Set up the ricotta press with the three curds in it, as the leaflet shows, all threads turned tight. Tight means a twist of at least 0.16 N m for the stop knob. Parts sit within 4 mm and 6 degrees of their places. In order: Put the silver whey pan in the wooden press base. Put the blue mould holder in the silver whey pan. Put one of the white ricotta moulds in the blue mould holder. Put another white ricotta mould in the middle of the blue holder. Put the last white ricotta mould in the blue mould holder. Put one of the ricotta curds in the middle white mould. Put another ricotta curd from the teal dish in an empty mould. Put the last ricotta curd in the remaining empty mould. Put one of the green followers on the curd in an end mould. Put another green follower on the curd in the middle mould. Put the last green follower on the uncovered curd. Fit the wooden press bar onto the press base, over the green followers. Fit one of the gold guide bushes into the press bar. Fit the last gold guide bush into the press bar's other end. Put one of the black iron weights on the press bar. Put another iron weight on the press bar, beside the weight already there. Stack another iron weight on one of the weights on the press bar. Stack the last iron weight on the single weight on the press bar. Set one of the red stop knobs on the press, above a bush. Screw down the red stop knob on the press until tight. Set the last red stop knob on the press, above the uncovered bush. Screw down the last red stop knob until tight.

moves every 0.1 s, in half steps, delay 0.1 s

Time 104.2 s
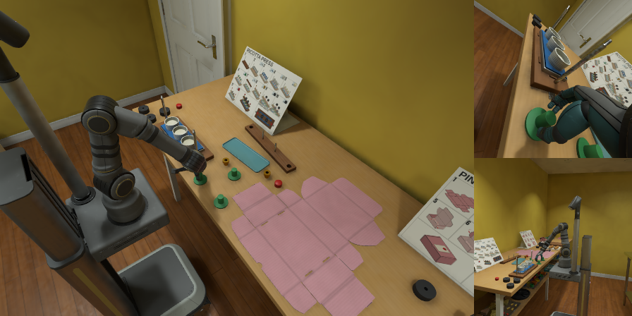C545 R463716447500600500505500600037t513515604i520564605m505565605e409616412

Rt500505500i500495500m500494499
Rt500511500i500490500m500488500
Rt500511500i500489500m500489500
Rt500503500i500499500m500499500
Rt500507498i500498499m500498498
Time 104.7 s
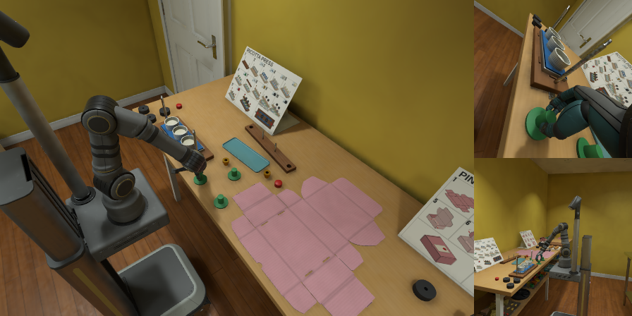C545 R463716447500600500505500600020t513523605i520555605m505555606e409616412

Rt501513496i499496498m500495497
Rt501511497
Rt501510497i499494499m500494498
R500488500
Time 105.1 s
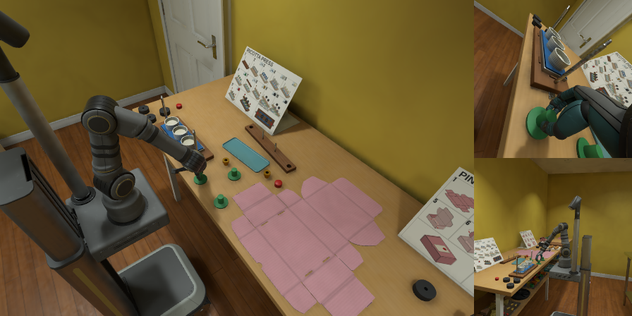C545 R463716447500600500505500600018t513525604i520555604m506556604e409616412

R497470502
R486448508500502500500
R471432517500504500500
R453422534500508500500
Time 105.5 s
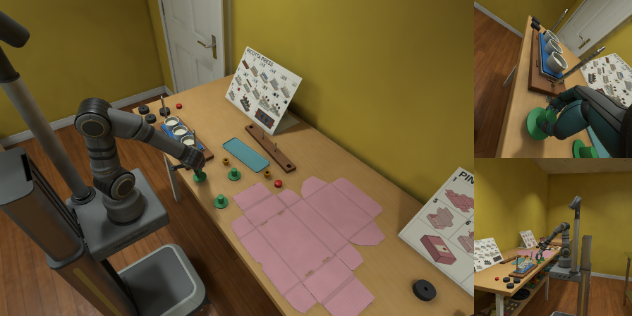C545 R462711448500600500505500600017t513525604i520555605m506555604e407615408

R440420550500512500500
R432424569500516500500
R433434586500518500500
R439444602500520500500
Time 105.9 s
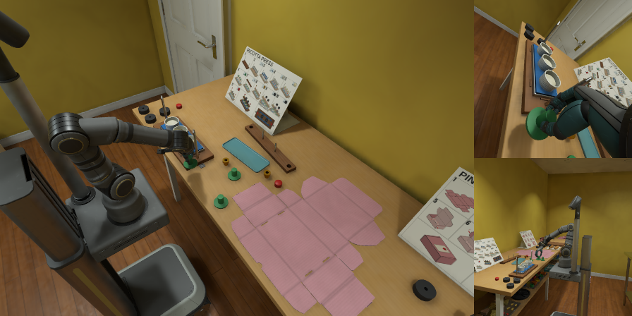C545 R453699456501600500511500599017t513525604i520555605m506555604e395617394

R451454618501520502500
R470460623501520502500
R490468623501518502500
R509472611503514500500
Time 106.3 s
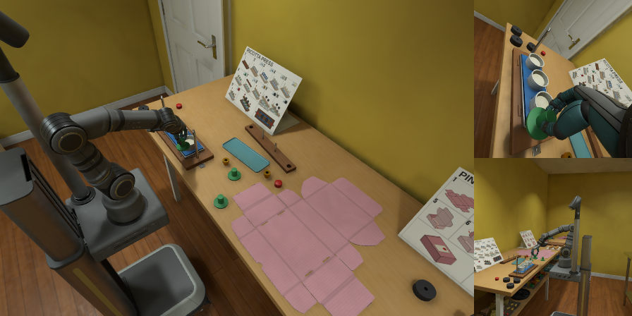C545 R445691475501600499522501597017t513525604i520555605m506555604e391617394

R522478589503510500500
R526492561503508500500
R520510533501506502500
R511530514501506502500
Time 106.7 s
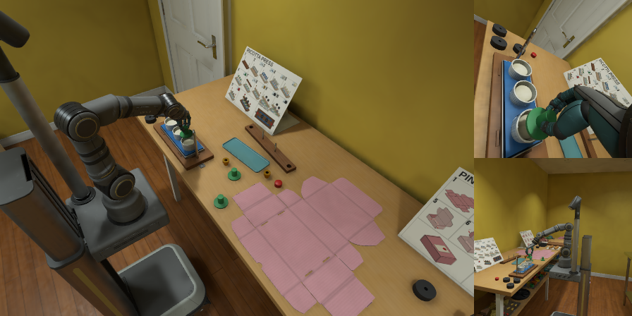C545 R448688488501600500528500596017t513525604i520555605m506555604e397615404

R506544505
R503542500
R502528499
hold
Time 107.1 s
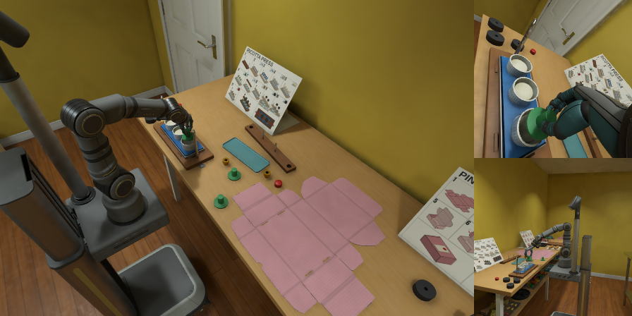C545 R449694490500600500530500595017t513525604i520555605m506555604e399615408

hold
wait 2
R503502498
R503506498504500502500
R503510498
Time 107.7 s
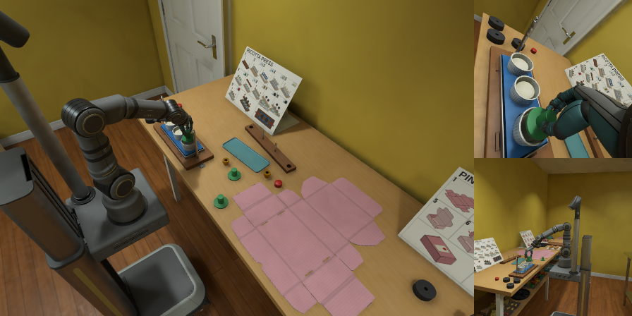C545 R448695490500600500530500595017t513525604i520555605m506555604e400615408

R503512498502500503500
R500514497t500510497m499495499
R502514499501500502500
R502514499
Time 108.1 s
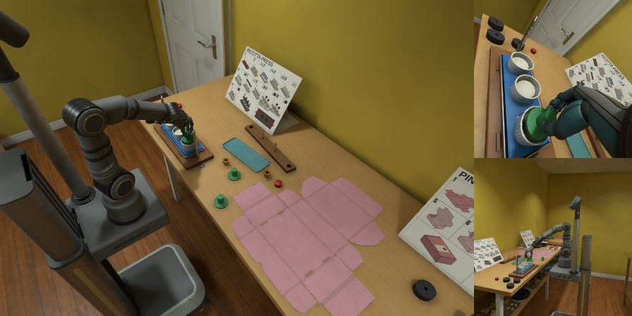C545 R449697489499600502530499595017t513525604i520555605m505555605e400615409

R502514499t500511497i500494498m500494498
R502514499
R502512499
R502508499
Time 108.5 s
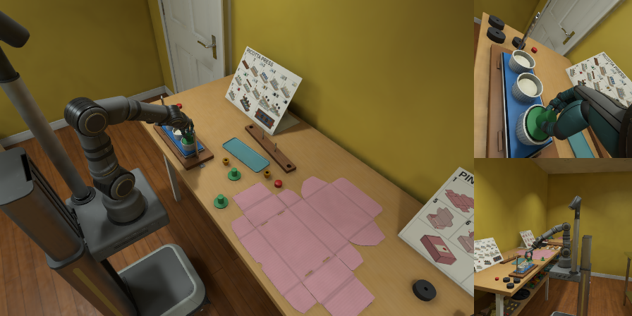C545 R449700489499600502530498595017t512525604i520554605m505555605e401615409

hold
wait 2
Rt501509498i499496499m500495499
R503498500t500503499i500498499m500498499
R503496500t500499500i500501500m500501500
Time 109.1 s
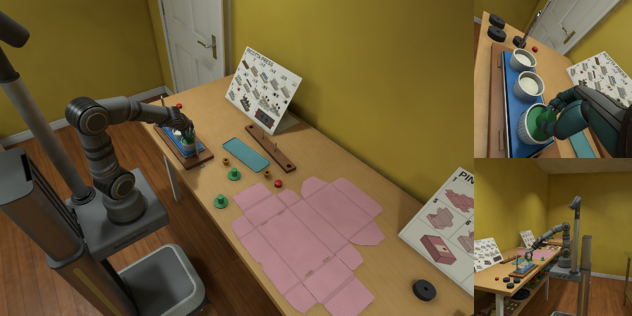C545 R449701489499600502530498595017t512525604i520554605m505555605e401615410

R503494500t500499500i500501500
R502484499500502500500t500499500i500502500m500502500
R500468497t500498500i500503500m500503500
R504446492500506500500t500495500i500505500m500505500
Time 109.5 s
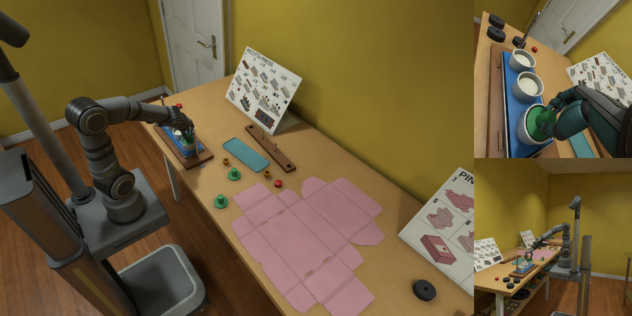C545 R449700489499600502530498595021t512523604i521556605m505557605e401615410

R508428484500508500500t500492500i500507501m500507500
R517410467500512500500i500506501
R528400448498516501500t501496500
R542402430498518501500
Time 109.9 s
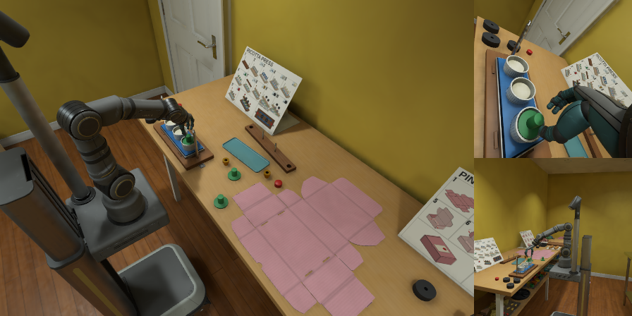C545 R450690487499600502534498594034t512516604i521563605m505564605e397615405

R555416418497520500500i499501500
R567440406497522500500t500499500
R574462399499522498500
R576488392498524501500
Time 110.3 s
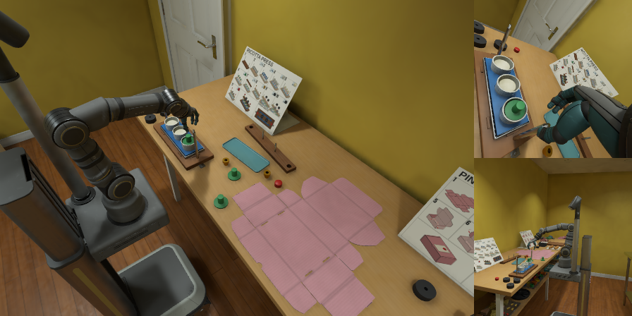C545 R457675475500600502544499590037t513515604i520564606m505565605e391616398

R576510389500524500500
R572532387497524500500
R568548388497524500500
R562562390497524500500
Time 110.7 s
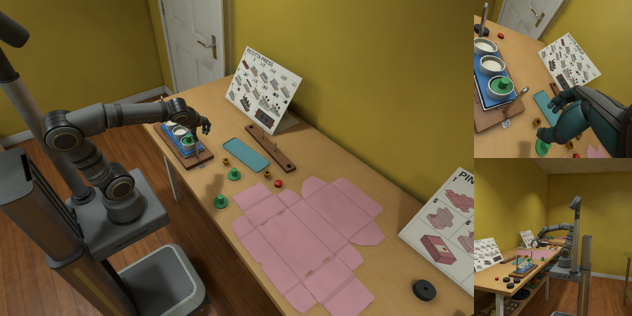C545 R469675457500600502556499583038t513514604i520564606m505565605e389617397

R557572394497522500500
R551580396499522498500
R544586399499520498500
R539590403499520498500
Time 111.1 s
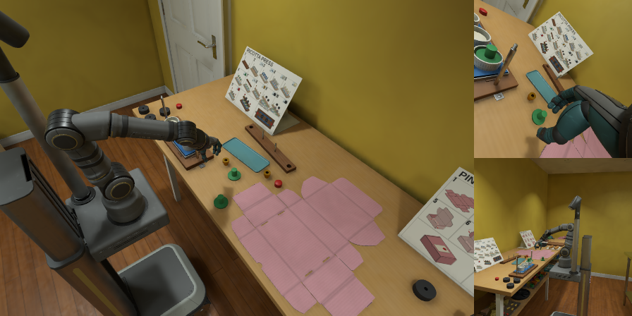C545 R479686439500600501566500576038t513514604i520564606m505565605e392616398

R534592406497518500500
R528584418
R522574433497508500500
R515558453
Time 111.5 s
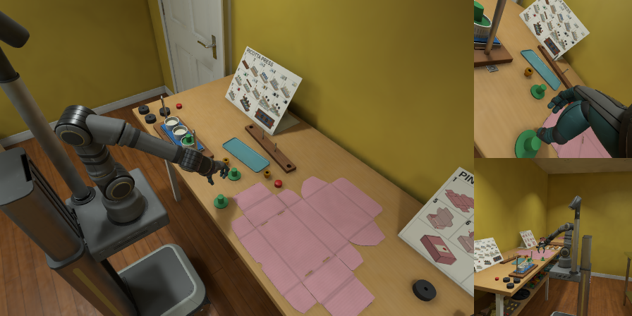C545 R484701424500600501573500569038t513514604i520564606m505565605e400615401

R508546471
R503528488
hold
R502504499
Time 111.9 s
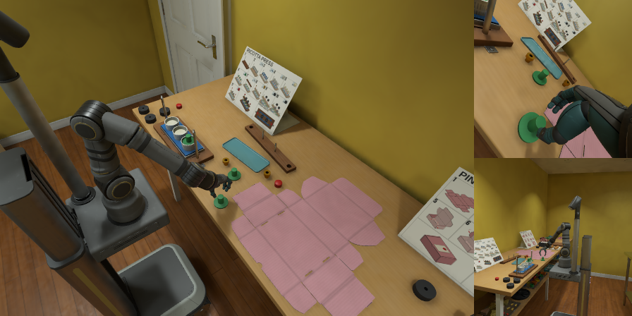C545 R486709418500600500574500567038t513514604i520564606m505565605e407615406

hold
hold
hold
R501512502
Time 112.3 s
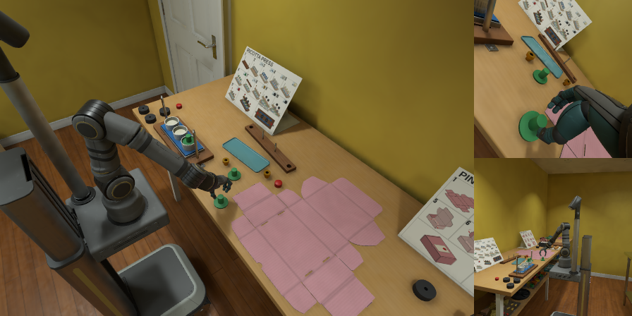C545 R486710418500600500574500567038t513514604i520564606m505565605e407615406

R501524502
R501532502
R503532500
R501526502
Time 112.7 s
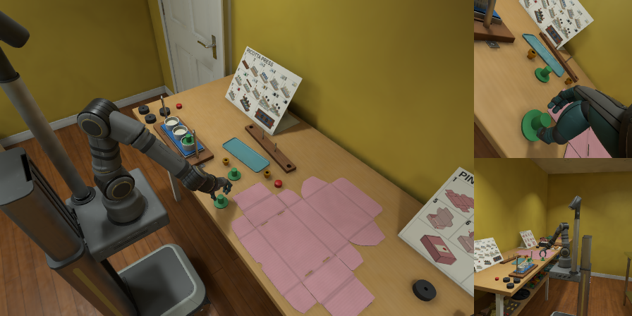C545 R486713418500600500574500567038t513514604i520564606m505565605e410616409

R500520500
R500512500
hold
hold
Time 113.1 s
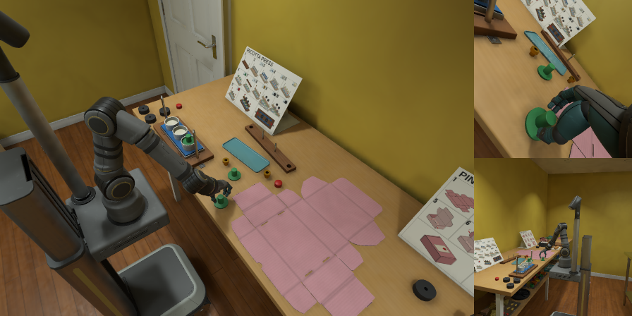C545 R486716418500600500574500567038t513514604i520564606m505565605e413616411

hold
Rt500502500i500497500m500497500
Rt500508500i500491500m500492500
Rt500512500i500488500m500488500
Rt500502500i500499500m500499500
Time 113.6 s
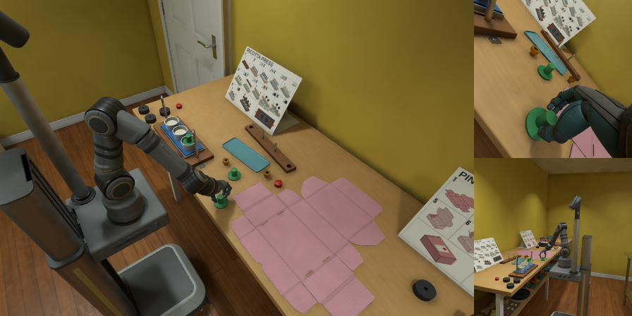C545 R486716418500600500574500567028t513519604i520559606m505559605e413616411

Rt500506499i500497499m500497499
Rt501511497i499495498m500495498
Rt501513497i499492498m500493498
hold
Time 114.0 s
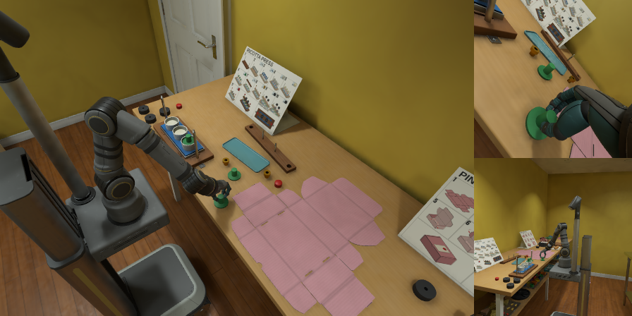C545 R486716418500600500574500567018t513524604i520555605m505555605e413616411

R501494502t501511497m500494498
R500478503
R496458505501498502500
R485440517501494502500
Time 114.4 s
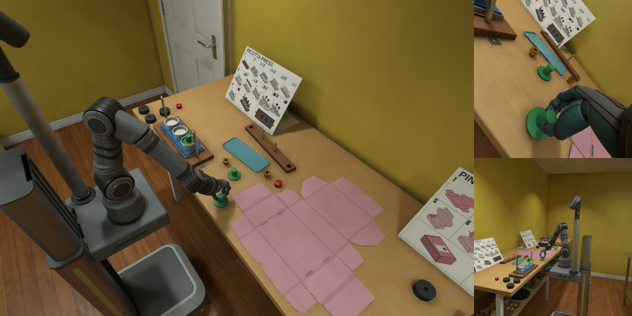C545 R486715418500600500574500567018t513525604i520554605m506555605e412616411

R472430529501492502500
R457422546500492500500
R445420560500490500500
R435420572499488498500
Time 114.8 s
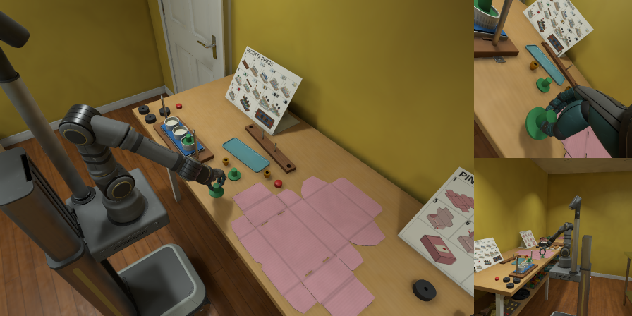C545 R481704423500600500571500570018t513525604i520554605m506555605e401615401

R426426584500488500500
R421432591500486500500
R418440597500486500500
R419448602500484500500
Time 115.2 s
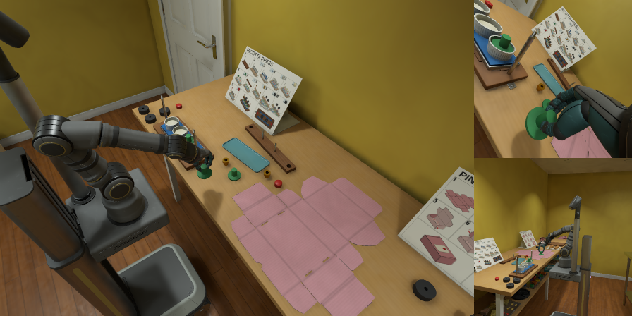C545 R469692437501600500566500575018t513525604i520554605m506555605e385618393

R418456607500484503500
R419464612501484502500
R422470615501484502500
R426478614501484502500
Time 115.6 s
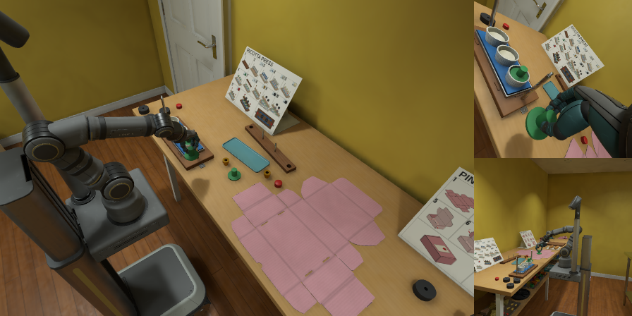C545 R456684454501600499559500581018t513525604i520554605m506555605e377621392

R432486612501484502500
R436494617502486503500
R440502623502486503500
R445510630502486503500
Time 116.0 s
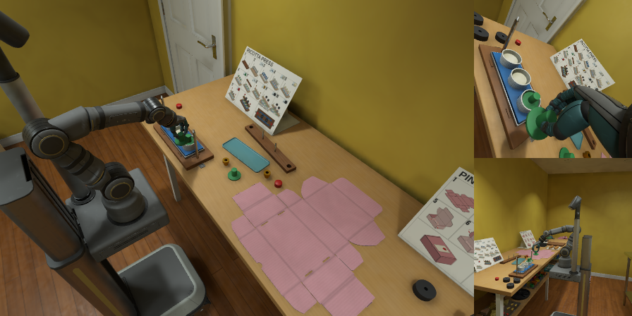C545 R444682472501600499552500585018t513525604i520554605m506555605e378620394

R453518634501486502500
R465528632503486500500
R476536627503488500500
R491542607503490500500
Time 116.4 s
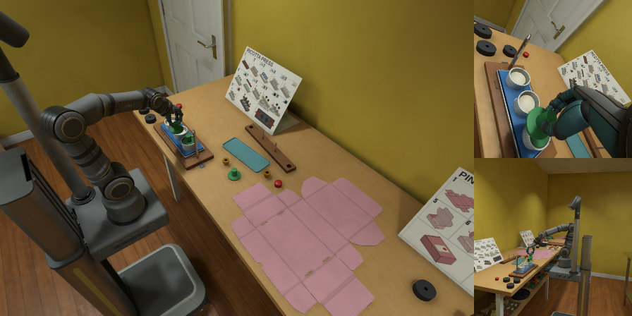C545 R437685493501600499546501589018t513525604i520554605m506555605e387616403

R501544584
R506546554
R506544528
R503530510
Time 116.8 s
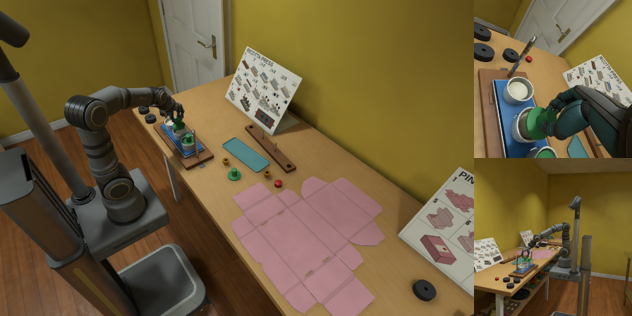C545 R436692507501600499543500590018t513525604i520554605m506555605e399615414

hold
R503506500501500502500
hold
hold
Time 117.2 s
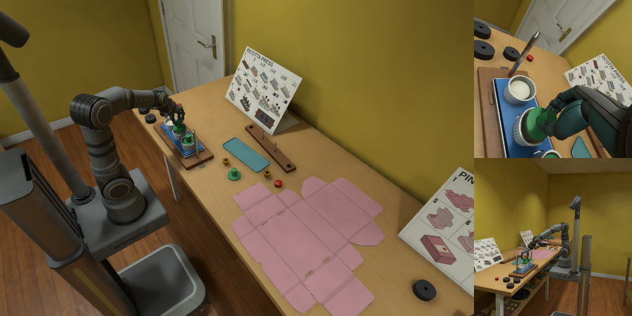C545 R436695507501600500543500590018t513525604i520554605m506555605e402615416

hold
R500500497
R502506496
R502510496502500499500
R502514496
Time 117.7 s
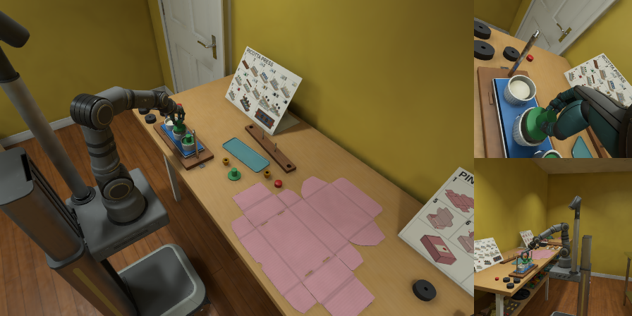C545 R436696507500600500543500590018t513525604i520554605m506555605e402615416

R502514499
R502514499
R502514499
R502514499
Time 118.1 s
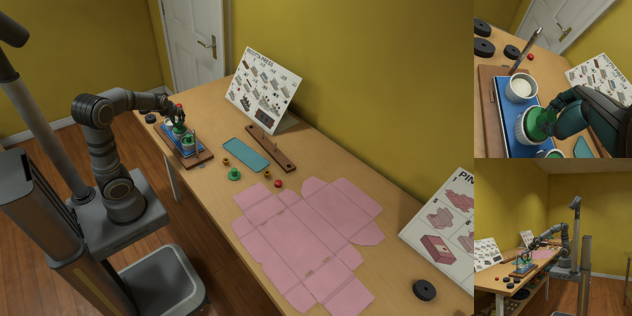C545 R436698507501600501543499590018t513525604i520554605m506555605e403615417

R502514499
R503512500
R502510499
Rt500511497i500495499
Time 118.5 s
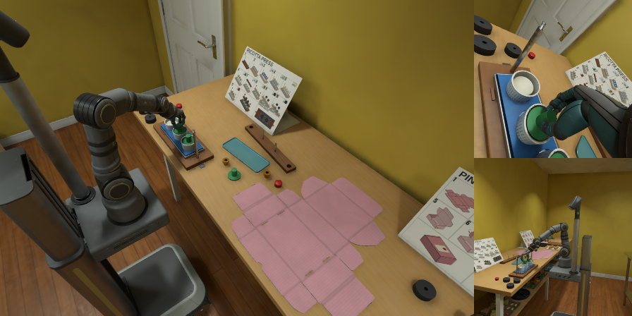C545 R436700507501600501543499590018t513525604i520554605m506555605e404616417

R502502499
hold
hold
Rt500506498i499497499m500497499
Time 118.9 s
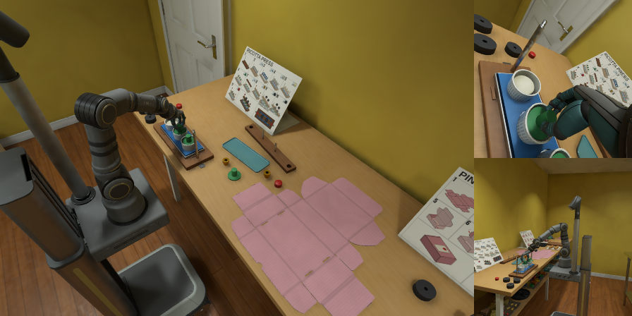C545 R436701507501600501543499590017t513525604i520554605m506555605e404616418

R502498499t500501500i500499500m500499500
R502496499t500499500i500501500m500501500
R502494499t500499500i500502500m500502500
R504482499t500498500i500503500m500502500
